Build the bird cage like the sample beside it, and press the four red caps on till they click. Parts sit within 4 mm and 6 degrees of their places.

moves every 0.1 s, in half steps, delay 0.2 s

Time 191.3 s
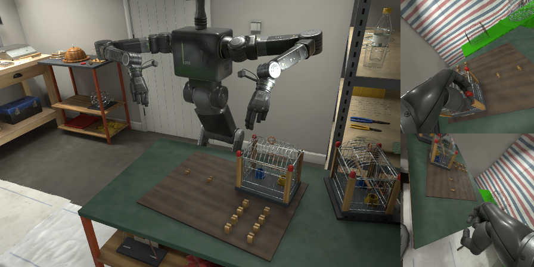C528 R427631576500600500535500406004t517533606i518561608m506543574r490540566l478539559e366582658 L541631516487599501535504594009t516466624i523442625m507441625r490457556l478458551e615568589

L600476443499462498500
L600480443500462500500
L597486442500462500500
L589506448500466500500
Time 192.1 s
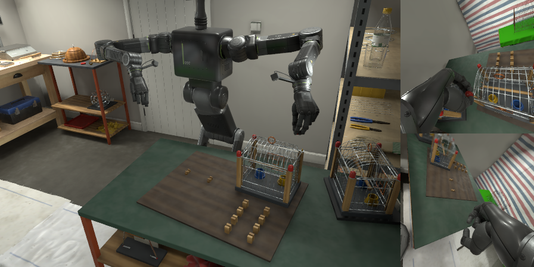C528 R427631576500600500535499406004t517533606i518561608m506543574r490540566l478539559e366582658 L581627492488599495485503599009t516466624i523442625m507441625r490457556l478458551e615567590

L504536498t499491498i499504499m500505498
L499514503
L497504503
hold
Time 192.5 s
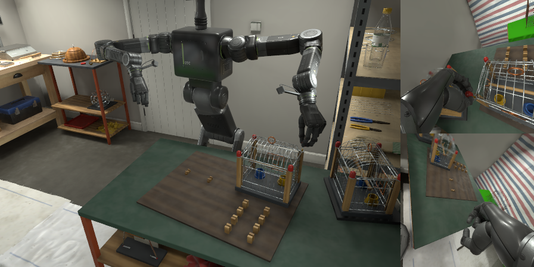C528 R427631576500600500535500406004t517533606i518561608m506543574r490540566l478539559e366582658 L586637489488599494479503598009t515466624i523442625m506441625r490457556l478458551e614569587

hold
L494502502500500496500
L490506502499500492500
L490508502
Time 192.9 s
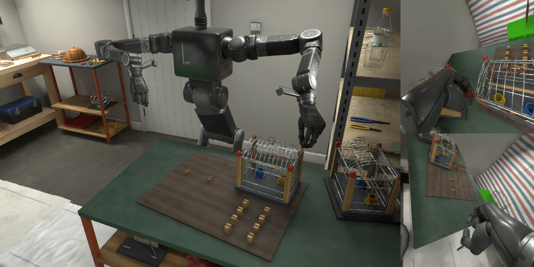C528 R427631576500600500535500406004t517533606i518561608m506543574r490540566l478539559e366582658 L586638489489599494479503598009t515466624i523442625m506441625r490457556l478458551e614569587

L494508500498500496500
L498508501
L498506501
L499504503
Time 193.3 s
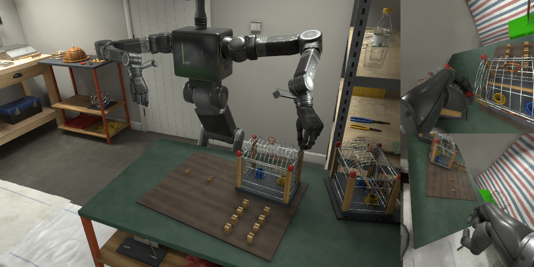C528 R427631576500600500535500406004t517533606i518561608m506543574r490540566l478539559e366582658 L585640489492599493479505598009t515466624i523442625m506441625r490457556l478458551e614570586

hold
hold
hold
Lt500495499i500502499m500503499
Lt500501500i500501500m500501500
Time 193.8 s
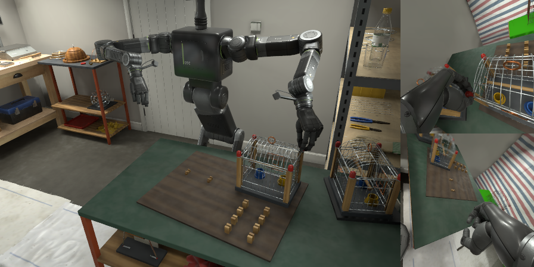C528 R427631576500600500535500406004t517533606i518561608m506543574r490540566l478539559e366582658 L585641489493599493479505598009t515466624i523442626m507440626r490457556l478458551e614570585

Li500499500m500499500
Lt500502500i500498500m500498500
Lt500502500i500497500m500498500
Lt500503500i500497500m500497500
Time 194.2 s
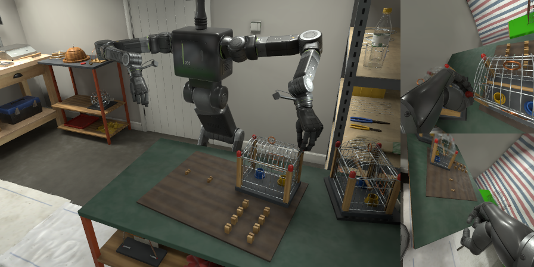C528 R427631576500600500535500406004t517533606i518561608m506543574r490540566l478539559e366582658 L585641489493599493479505598012t515467625i524442626m507439626r490457556l478458551e614570585

L498498501t500503500i500495500m500496500r500500503l500501501
Lr500501504l501502505
Lm500499500r500502507l500501504
Ll500501503
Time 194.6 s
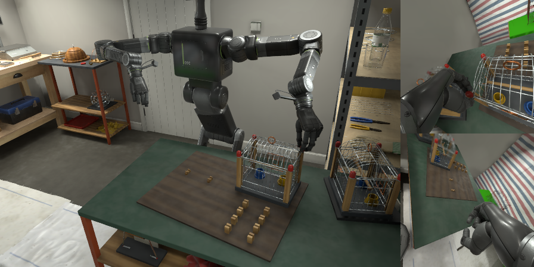C528 R427631576500600500535500406004t517533606i518561608m506543574r490540566l478539559e366582658 L585641489493600493479505598017t514470625i524439626m507436626r490457556l478458551e614570585

L498492501501500497500t501500500r499500503l500500502
L498482501504500494500r500500502
L498474501507500491500r500500502l500500502
L498472501511500489500
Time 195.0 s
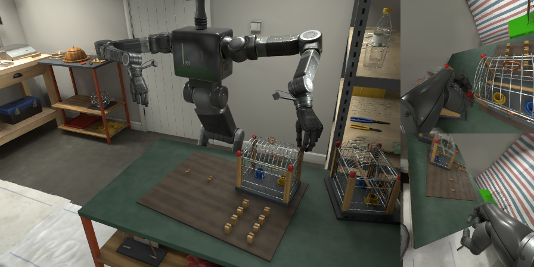C528 R427631576500600500535500406004t517533606i518561608m506543574r490540566l478539559e366582658 L585641489493600494479505598021t515471625i524435626m507435626r490459563l478460556e614570585

L498478501509498490500r500500502l500500502
Lr500501501
L498496501501500497500l501500501
hold
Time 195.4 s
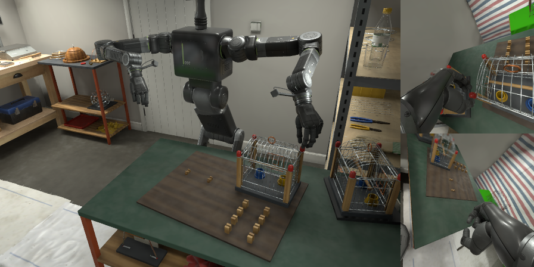C528 R427631576500600500535500406004t517533606i518561608m506543574r490540566l478539559e366582658 L585637489499600499479501598021t515471625i524435626m507435626r490459565l478460558e613571584

hold
Lt500496500i500503500m500504500
Lt500494500i500506500m500506500
Lt500494500m500506500
L499502503t500494500i500506500m500507500
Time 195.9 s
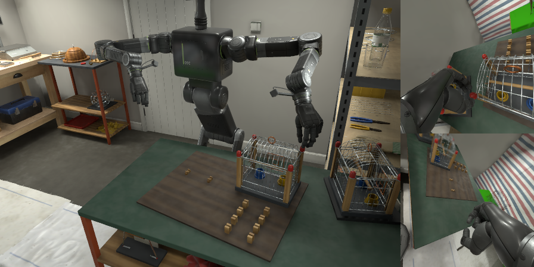C528 R427631576500600500535500406004t517533606i518561608m506543574r490540566l478539559e366582658 L585637489500600500479500598020t515470625i524436626m507435626r490460566l479460559e613571583

L499506503t500495500i500506500m500507500
L499510503t500495500i500506500m500507499
L496510502t500494499i500506499m500506499
L497514503t500497499i500503499m500503499
